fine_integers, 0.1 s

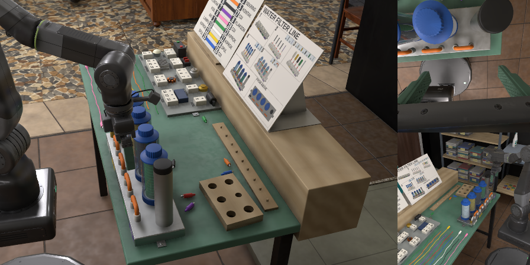R 389 -192 248, 6 0 -100, 8 -100 1, 110. Base. Camera 330 -1166 957, 21 80 -56, 97 -23 2
38933,-19208,24813,31345,1236,890,10986,0,0,0

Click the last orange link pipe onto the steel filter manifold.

38093,-19355,28894,31370,1237,396,10986,-18,-17,0
